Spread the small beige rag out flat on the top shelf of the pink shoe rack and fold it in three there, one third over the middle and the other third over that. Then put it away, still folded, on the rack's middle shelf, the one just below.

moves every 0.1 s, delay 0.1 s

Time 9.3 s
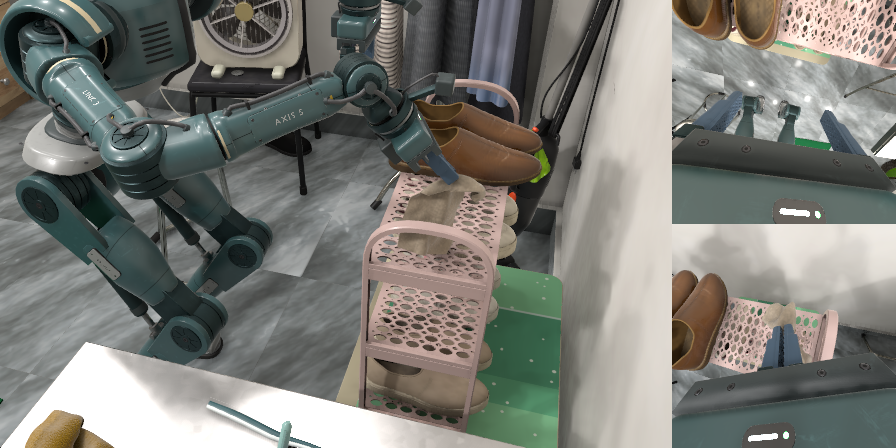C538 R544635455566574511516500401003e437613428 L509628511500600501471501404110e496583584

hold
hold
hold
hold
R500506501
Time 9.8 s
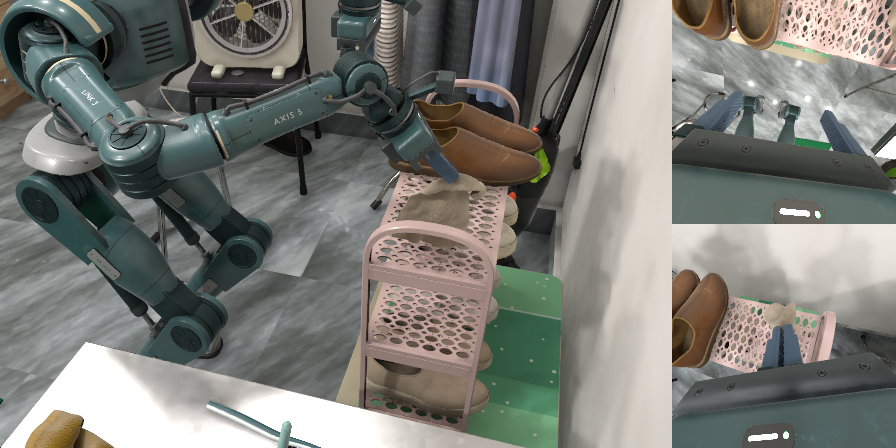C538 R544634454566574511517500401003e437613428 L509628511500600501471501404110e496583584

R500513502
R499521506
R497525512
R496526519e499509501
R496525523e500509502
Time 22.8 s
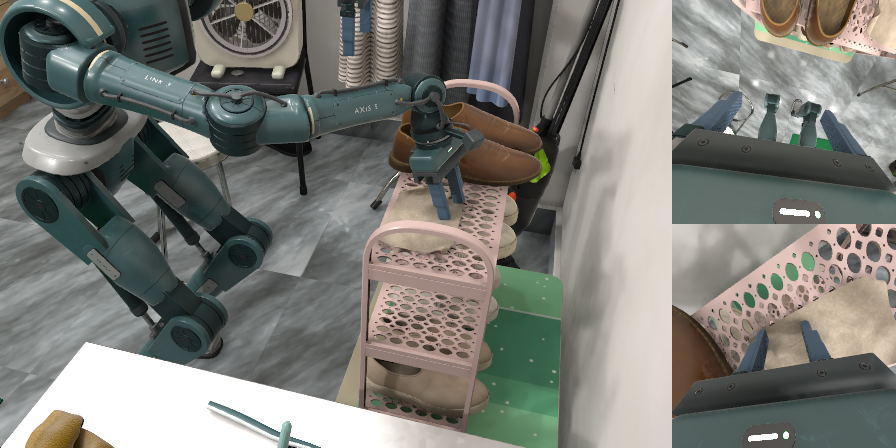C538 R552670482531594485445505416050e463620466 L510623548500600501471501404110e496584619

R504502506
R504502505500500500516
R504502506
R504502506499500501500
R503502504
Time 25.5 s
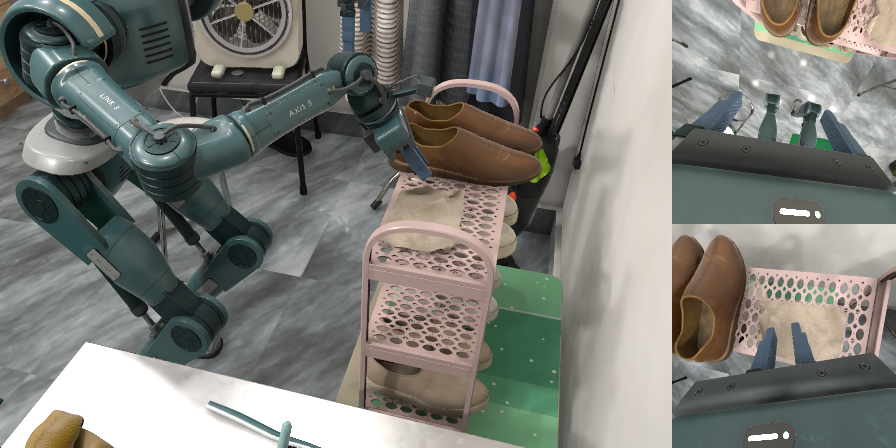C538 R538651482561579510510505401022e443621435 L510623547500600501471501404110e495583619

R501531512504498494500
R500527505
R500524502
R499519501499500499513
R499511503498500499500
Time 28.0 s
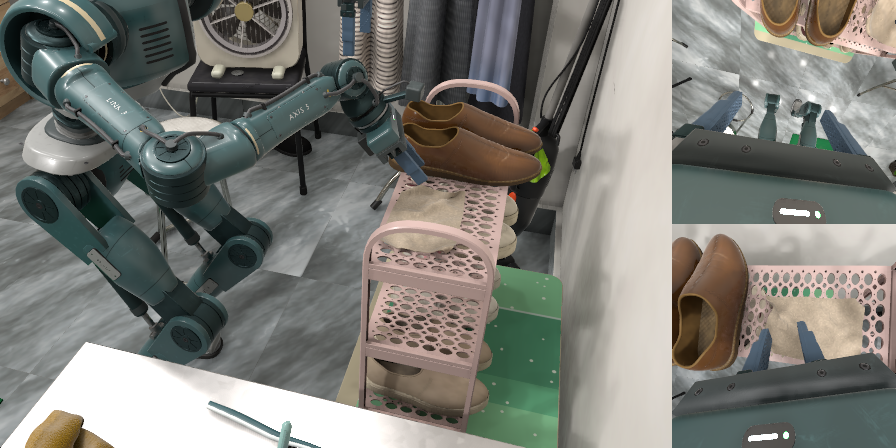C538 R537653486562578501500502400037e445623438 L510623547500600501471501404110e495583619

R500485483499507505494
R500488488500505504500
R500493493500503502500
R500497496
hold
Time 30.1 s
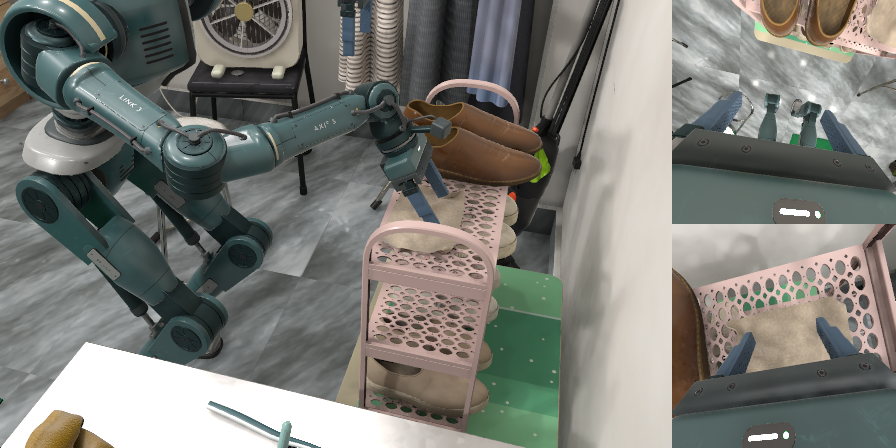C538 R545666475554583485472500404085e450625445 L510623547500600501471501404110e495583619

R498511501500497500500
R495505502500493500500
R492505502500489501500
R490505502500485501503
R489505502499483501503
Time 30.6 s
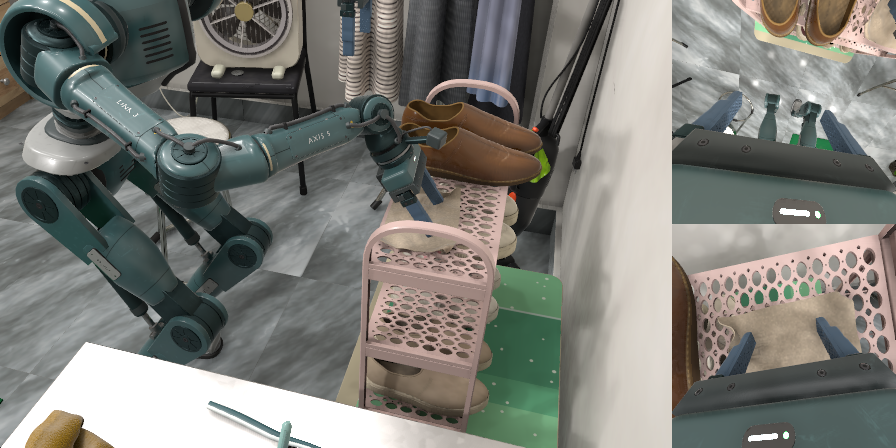C538 R543669476556582490481501402085e448628443 L510623548500600501471501404110e495583619

R488505502499483501500
R488505502500483502500
R488505502500484502500e489497488
R490505501499487502500
R492505500500490501500
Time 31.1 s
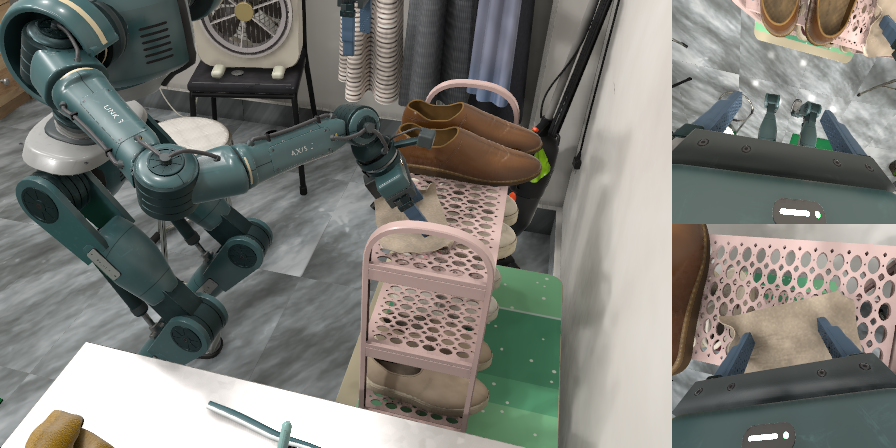C538 R538669477557582507511501401088e441627436 L510623548500600501471501404110e495583619

R495505499500494501500
R497505499
hold
hold
R500505500499503502500
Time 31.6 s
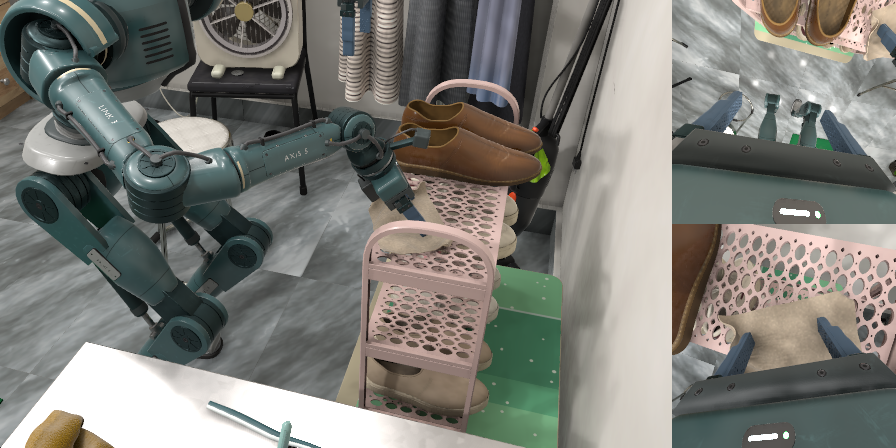C538 R536669477556582512520500402088e439627434 L510623548500600501471501404110e495583619

R502505500499507502500
R504505499499512501500
R506505499499515501500
R507505498499517501503
R507504498499517500500
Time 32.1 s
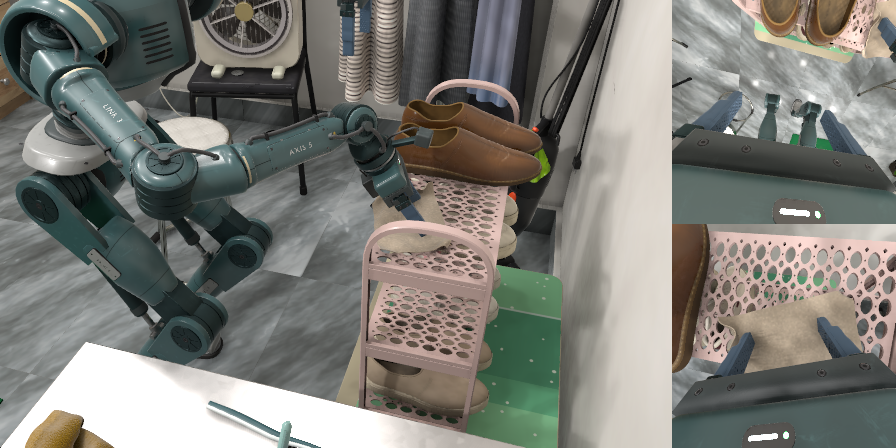C538 R538669477557582503505501400088e442627436 L509623548500600501471501404110e495583619

R507504497499517500500
R507504497499517501500
R505504497499514501500
R504504498499510500500
R502504498499505500497
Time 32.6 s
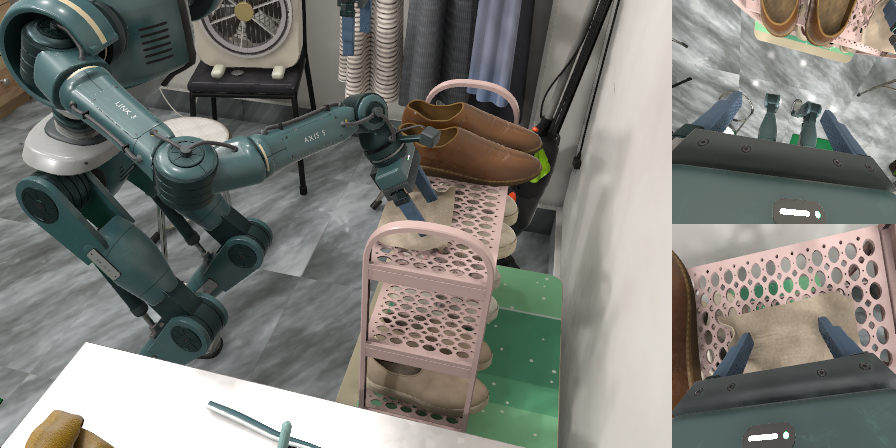C538 R542670477555583488477501403091e448628443 L510623548500600501471501404110e495583619

R501503499499502501490
R500494498499501501490
R499485498499500501507e503489498
R500478499
R500478500500500500493
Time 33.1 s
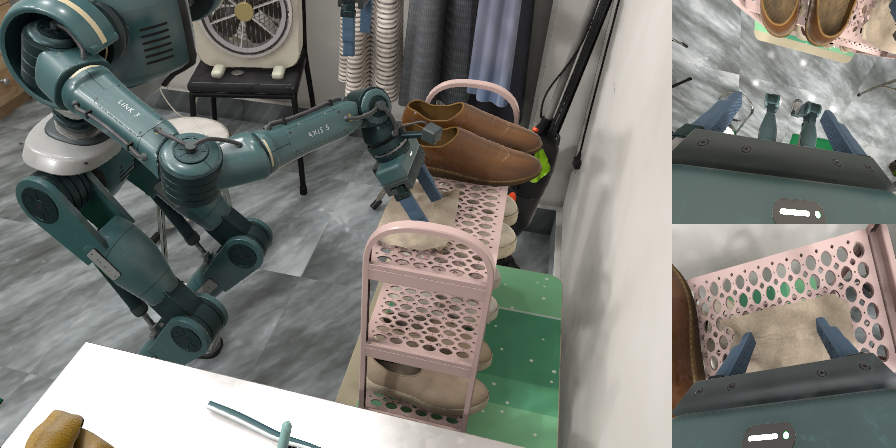C538 R542667476554583485472501404090e449626443 L510623547500600501471501404110e495583619

R499480500
R498481498500500499479
R496482498499500499500
R495483498499500499475
R494483497499500498500
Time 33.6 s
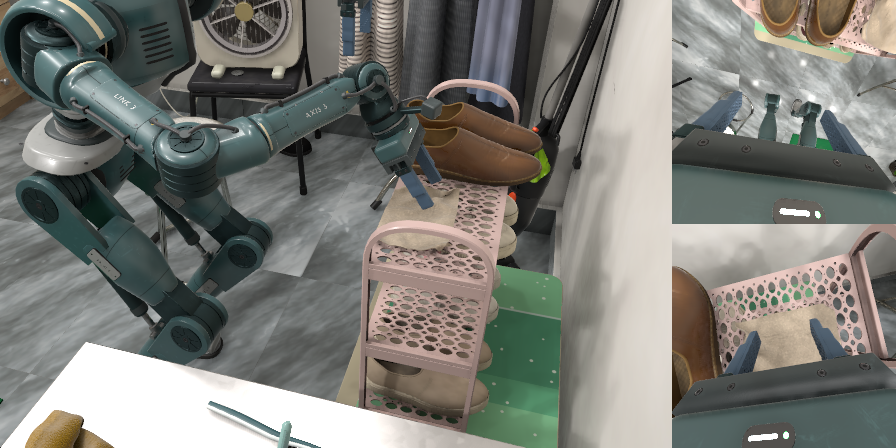C538 R541656476555582484472500404068e449622442 L510623547500600501471501404110e495583619

R493484496499500497470
R493487496
R493489497500500498480
R495493498500500498500
R497496498
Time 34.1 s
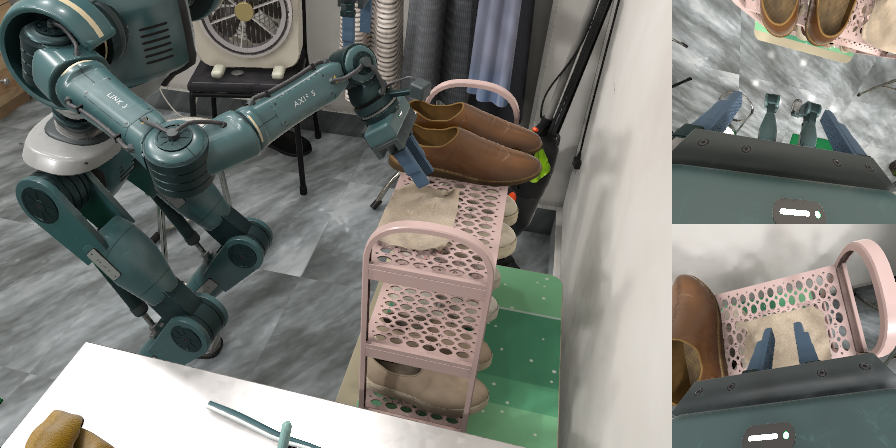C538 R537648474558579483472500404024e446619438 L510623547500600501471501404110e495583619

hold
hold
hold
R500504496498500494500
R501509491496500487500
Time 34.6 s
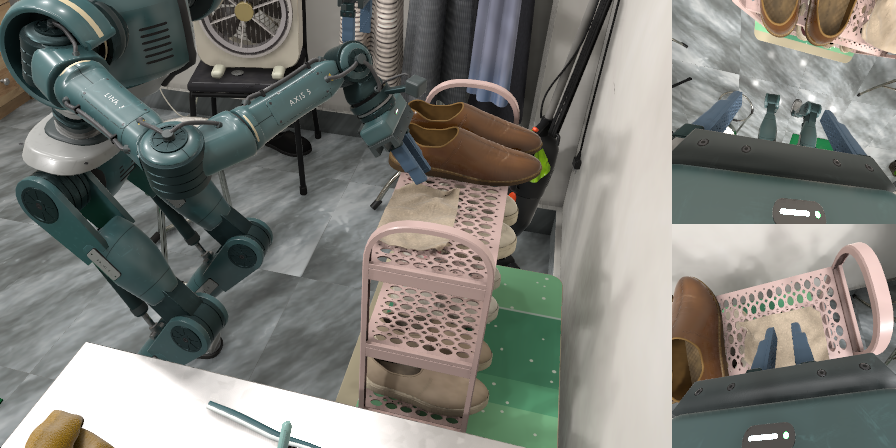C538 R537647473560578483472501404022e446619437 L510623547500600501471501404110e495583619

R501517484493500479500e475517483
R501520480491501472500e469523482
R499519481491500469500e468525485
R499515483491499469500e471527491
R499513484491499470500e474530498
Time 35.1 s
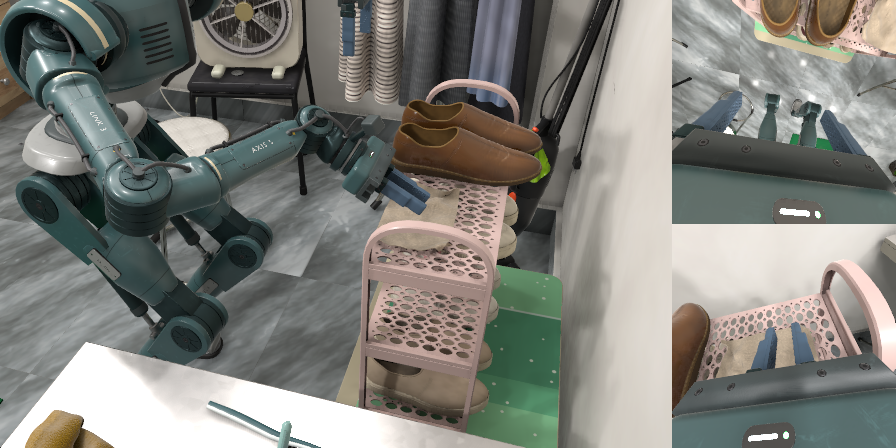C538 R537656463590536474472500404022e430632429 L510623547500600501471501404110e495583619

R498515486492500472500e479532504
R498515490493500477500
R498515495496499487500
R499514499
R500513500
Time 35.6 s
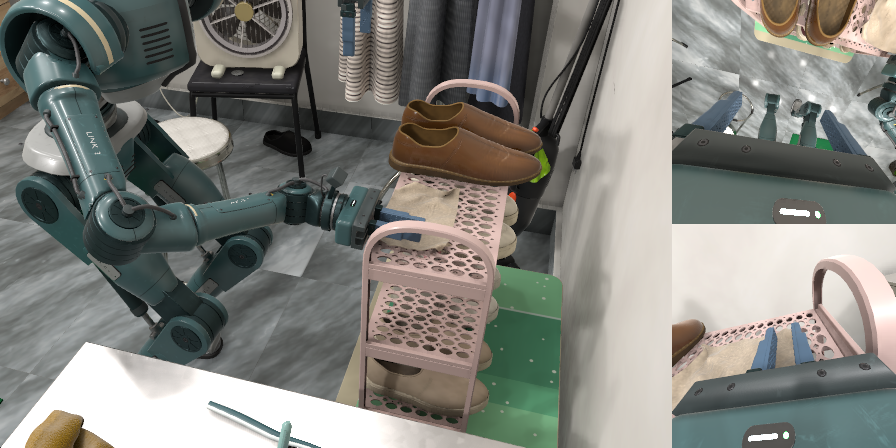C538 R536665459596504473472501404022e423644431 L510623547500600501471501404110e495583619

R501511500
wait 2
R500500500
R500500500
hold
R500502500
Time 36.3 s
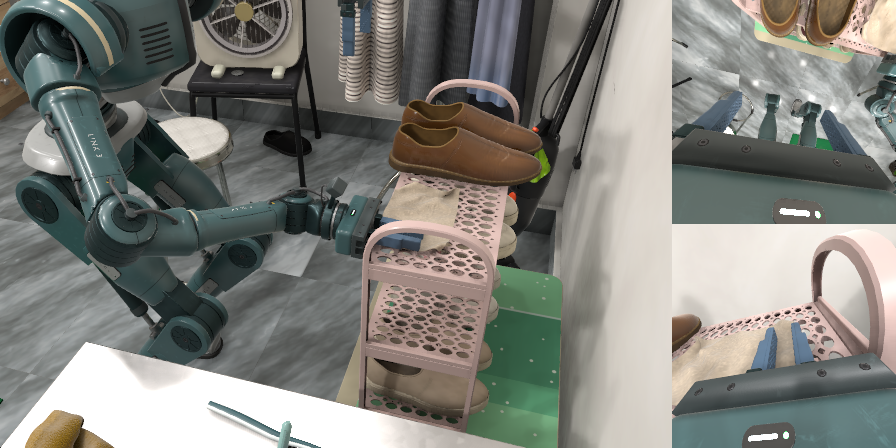C538 R536668459596504472472500404022e423645432 L510623547500600501471501404110e495583619

R500503500
R500503500
hold
hold
R500503501500500501497
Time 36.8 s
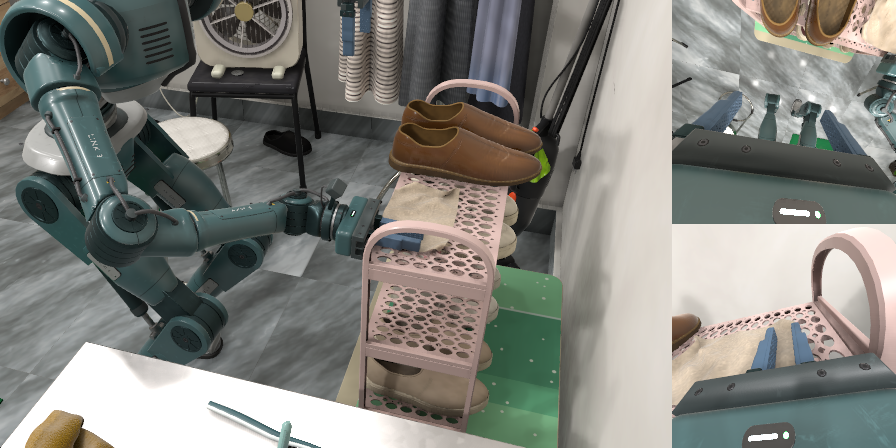C538 R536669459596503472472500404022e423646433 L510623548500600501471501404110e495583619

R501503502500500501490
R501503504500500501491
R501503505500500501494
R501503506501500501495
R501504505
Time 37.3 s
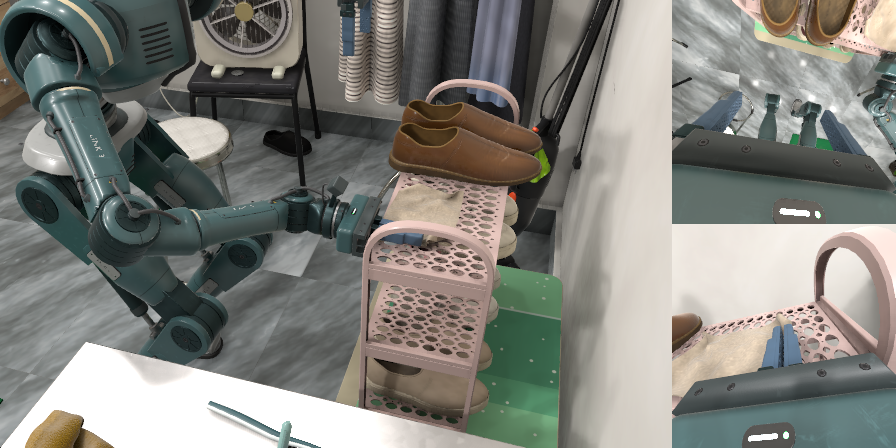C538 R536669460596504472472500404003e424646433 L510623548500600501471501404110e495583619

R501504503
R500504502500500500500
R500504501
hold
hold
R500498502489499504500e504492497
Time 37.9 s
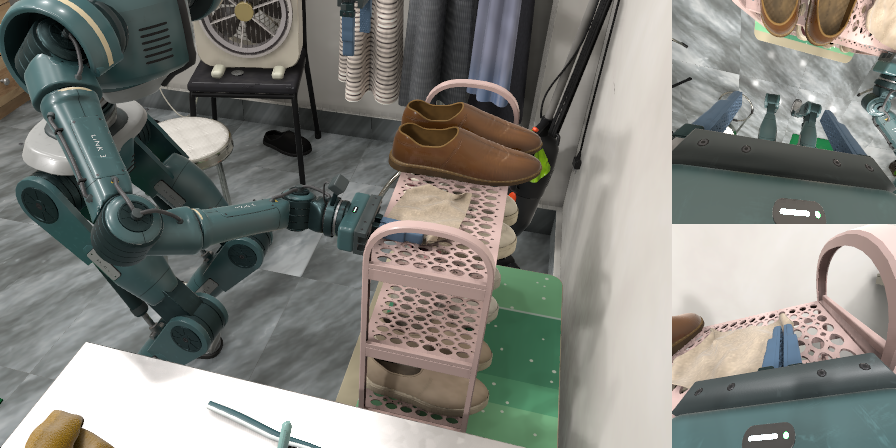C538 R537669461596503472472500404003e425647434 L510623548500600501471501404110e495583619

R501491505477499508500
R503487508469499510500
R504486512464498511500e515485500
R505488517460498512500e519483502
R506490519457498513500e522484506
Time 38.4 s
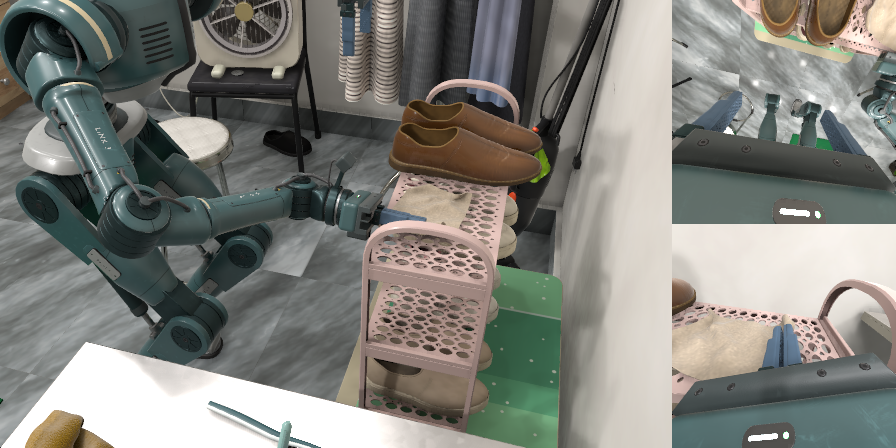C538 R538664465596504472477457413002e429641433 L510623547500600501471501404110e495583619

R506492520456498514500e522484508
R506494520457498514500e522484510
R505498518456498514500e521485511
R505502515454498514500e520485511
R504505512454498514500e518486511
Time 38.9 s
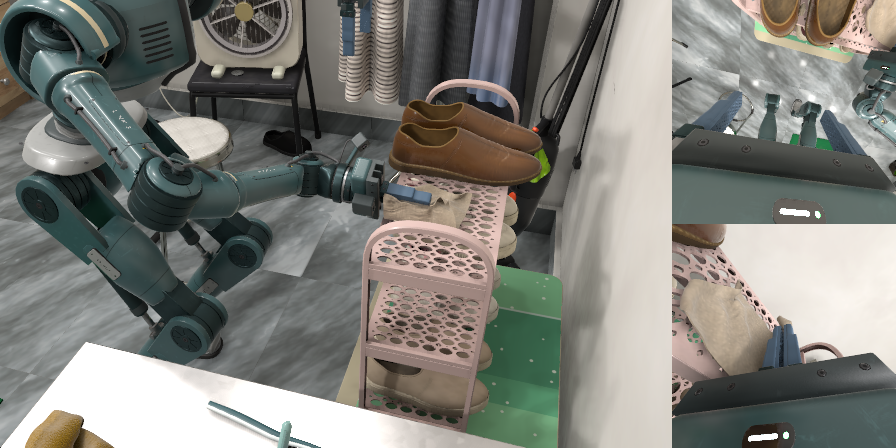C538 R541661476596504472499402481002e443631439 L510623547500600501471501404110e495583619

R503508510459498513500e516488511
R501510505
R500511502500500500500
R500512499514501496500
R500509499519501494500
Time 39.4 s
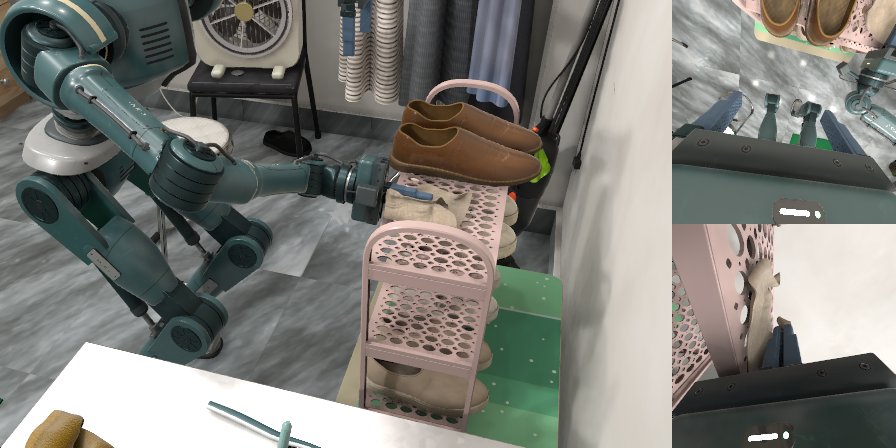C538 R542665480596504472511404524002e447629442 L510623548500600501471501404110e495583619

R499506499514500496500
hold
hold
hold
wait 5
R500499500500500500512
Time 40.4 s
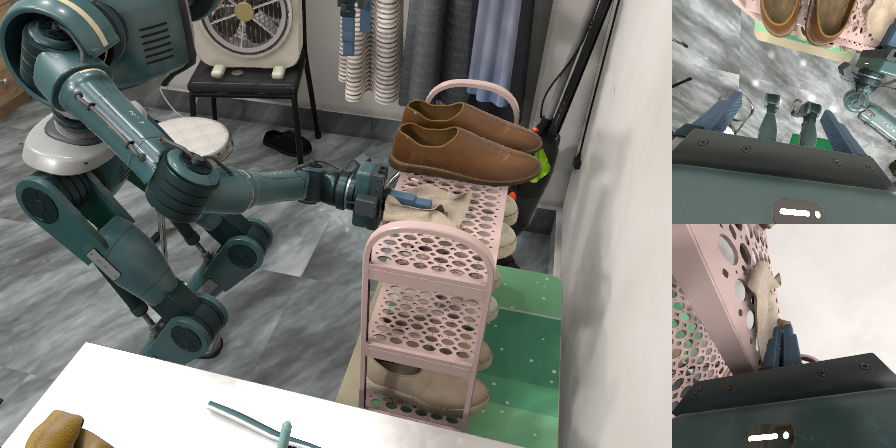C538 R542668479596504472506400505002e445633442 L510623547500600501471501404110e495583619

R500497500
R500495500500500500523
R500495501
R500496500501500500516
R500496500505500499500
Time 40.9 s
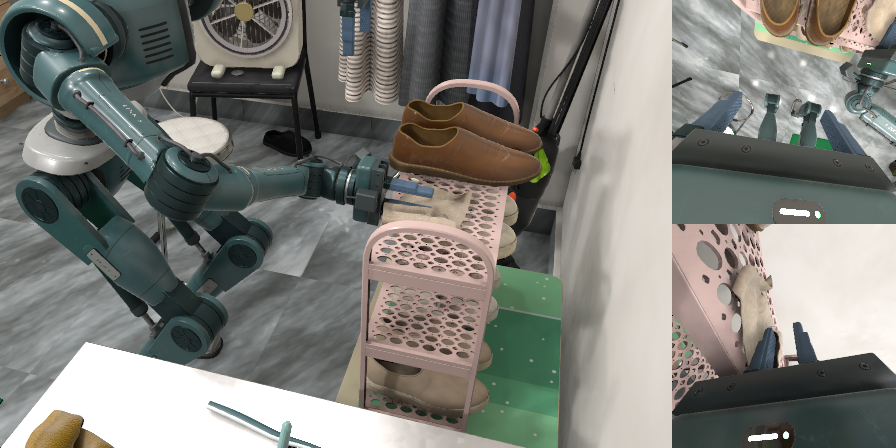C538 R542664480596504472505400505028e445632442 L510623548500600501471501404110e495583619

R499498499512501497500e498500498
R499497497526502492500
R499496496538502488500
R499498496542502487500e488515497
R499499497542502487500e489514499
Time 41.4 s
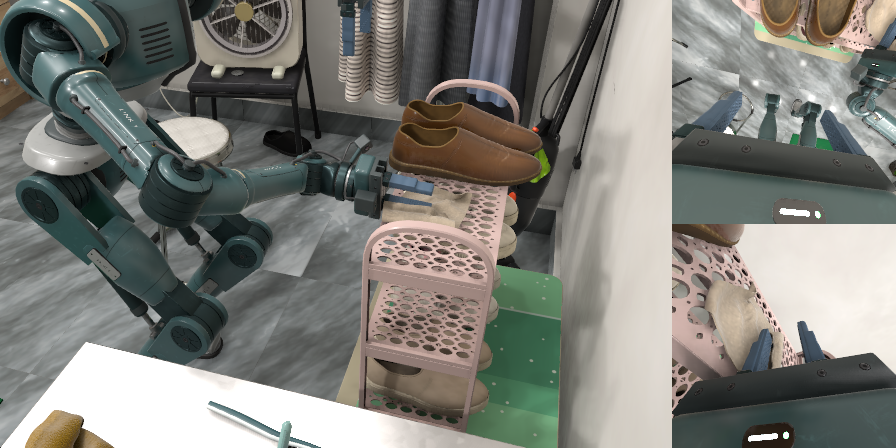C538 R541662478596504472495405469038e442635440 L510623548500600501471501404110e495583619

R499501497541502487500
R499504497540502487500
R500506498538502488500e490517503
R500507499535502489500e492515504
R500508500531501490500e492514505
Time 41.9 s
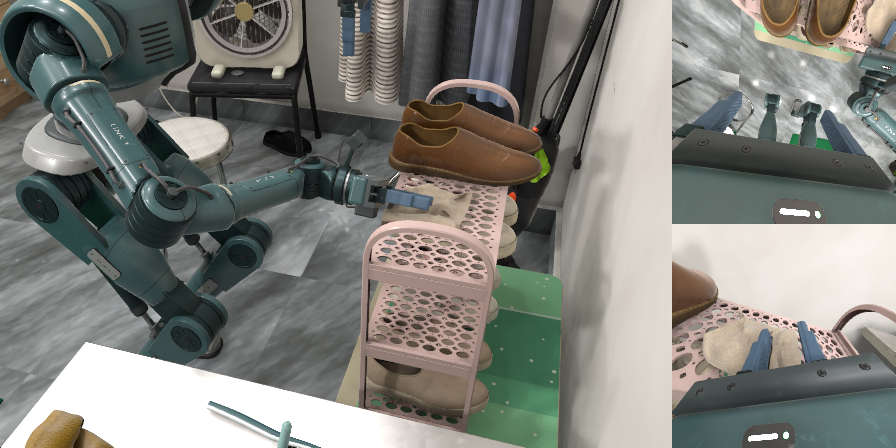C538 R541663477596504472476456413038e436644441 L510623547500600501471501404110e495583619

R500510501528501491503e493513506
R500510501523501493500
R500509502518501495511
R501506503510500497500
R501503504502500499509
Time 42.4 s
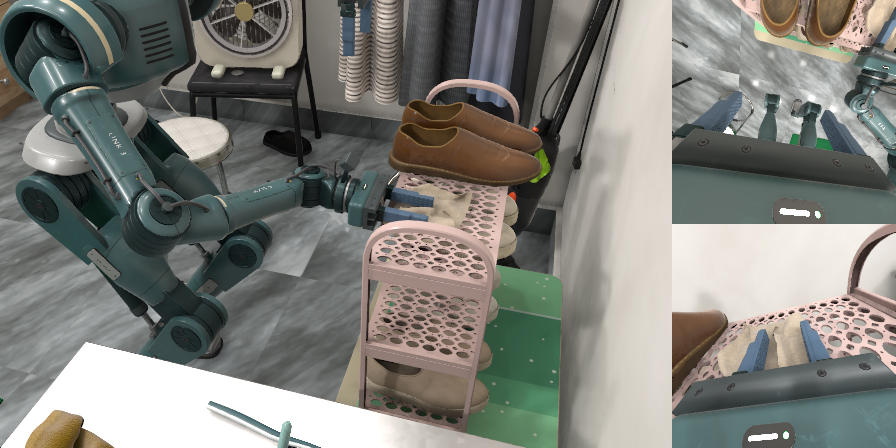C538 R541668477596504472472505404049e432651444 L510623547500600501471501404110e495583619

R501503505
R501503504499500501500
hold
hold
hold
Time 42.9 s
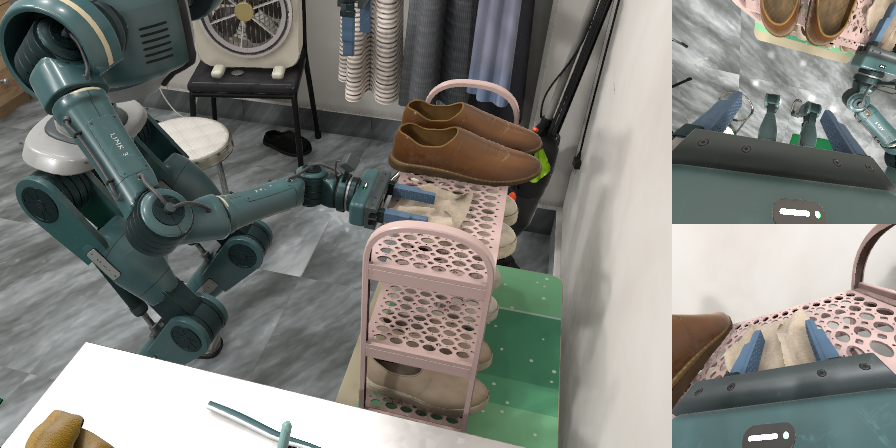C538 R542668479596504472472506404058e433651445 L510623548500600501471501404110e495583619

R500493501
R500484501500500501500
R500478500498500501500
R499480501495500502495e504489493
R498485502487499506500e507486493
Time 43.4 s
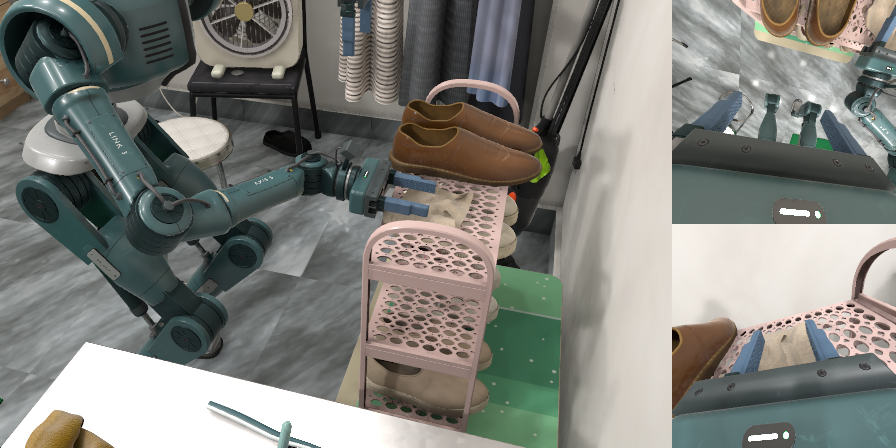C538 R541661479596504472472504404058e433650444 L510623548500600501471501404110e495583619

R496489503477498510492e507484492
R493492504466497514500e508480491
R492495504458496518493e510476491
R490497504453494521500e511473491
R489498503451493522496e510471491
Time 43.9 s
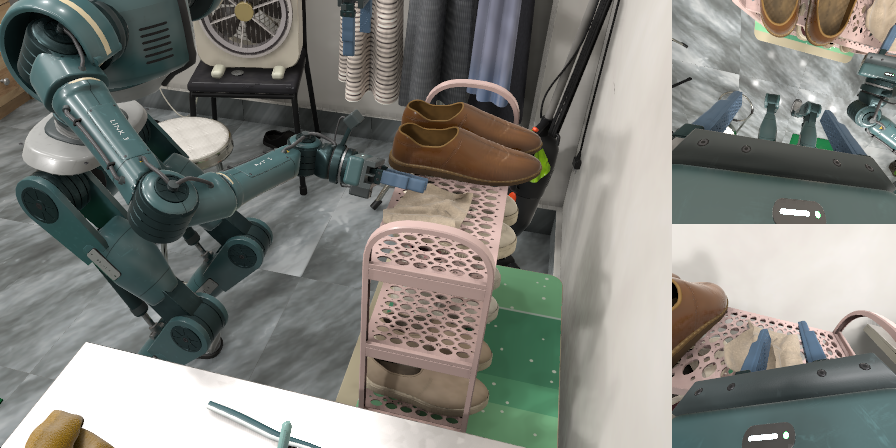C538 R538657481595511472483446418040e438640439 L510623547500600501471501404110e495583619

R489498502451492521500e510470493
R489498501453491520497e509470494
R490499501457491519500e508472496
R491498501461491518500e507473497
R492497502464490517500e507473499
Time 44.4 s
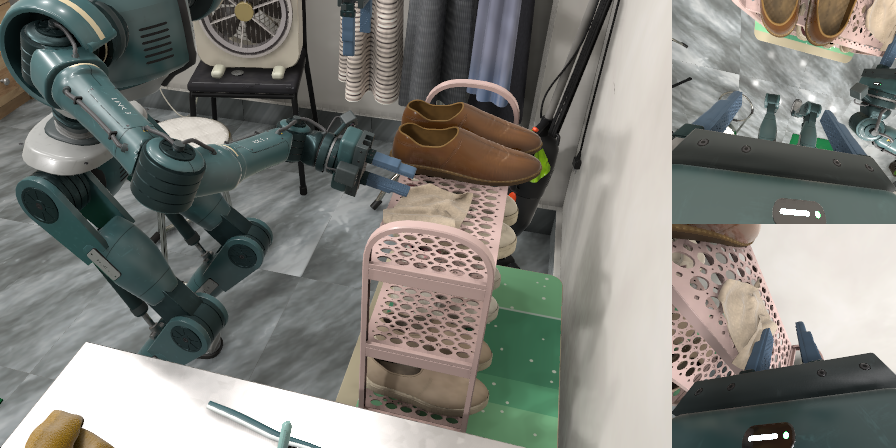C538 R532656482594522473519402490033e442624435 L510623547500600501471501404110e495583619

R492497502465490516496e507473500
R492497503465489516500e508473503
R493497503465489516500e508472504
R494496503466488515500e508472506
R494496504467488515500e507472507 Le500501500
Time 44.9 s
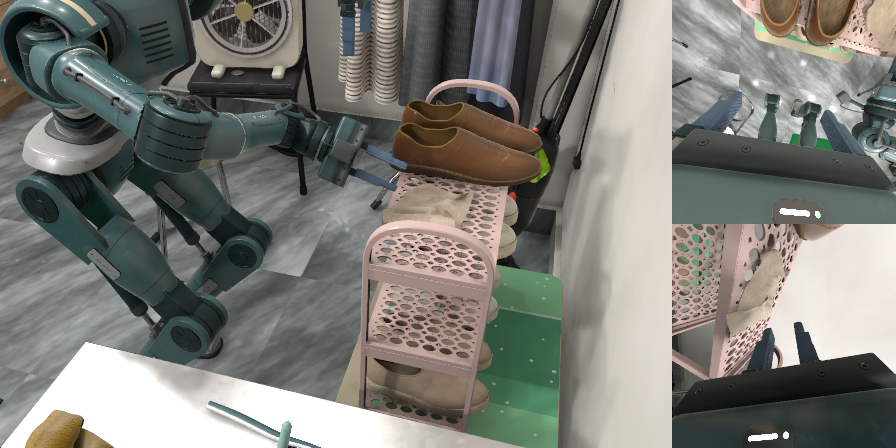C538 R528654484591530473540427556029e446609436 L510623547500600501471501404110e495583619

R494497505467487515500e507470508
R494497505468487515497
R494497506471487514500
R495498506474488512500
R497498504481492509500
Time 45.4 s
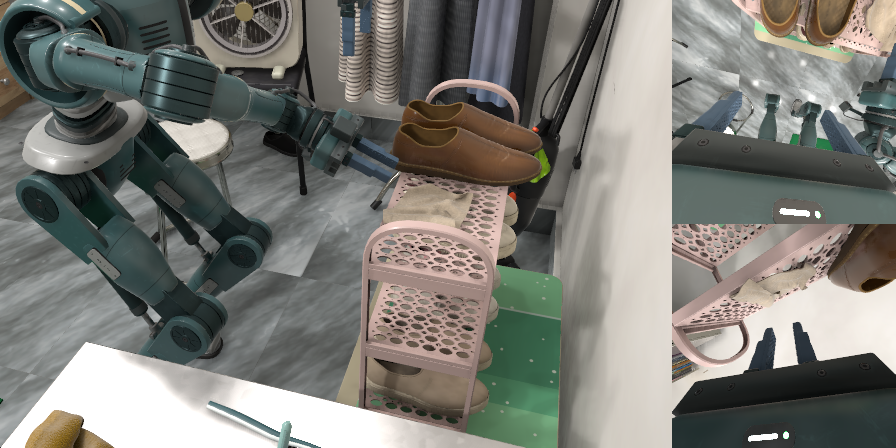C538 R525653487589538475534483593026e450594441 L510623547500600501471501404110e495583619

R498499503488495506500
hold
R500500500499499501500
hold
hold
